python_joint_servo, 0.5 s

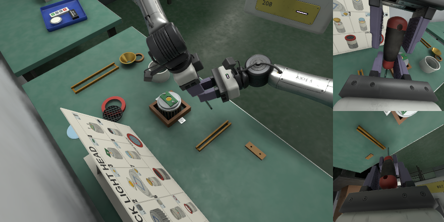R joints 102 28 -101 80 125 -85 -85, 555 -95 1037, -29 28 -91, -70 -71 0, 46. L joints 82 24 -97 113 5 -45 -97, 539 -80 994, 68 -68 -28, -71 -71 0, 28. Torso joints 282. Base. Camera 940 120 1537, -43 -37 -82, -57 82 -7
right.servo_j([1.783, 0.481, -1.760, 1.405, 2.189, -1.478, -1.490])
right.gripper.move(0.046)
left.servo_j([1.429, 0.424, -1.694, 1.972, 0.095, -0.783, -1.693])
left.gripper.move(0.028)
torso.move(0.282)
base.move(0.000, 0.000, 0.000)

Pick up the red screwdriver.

right.servo_j([1.782, 0.480, -1.759, 1.403, 2.189, -1.479, -1.491])
right.gripper.move(0.006)
left.gripper.move(0.000)
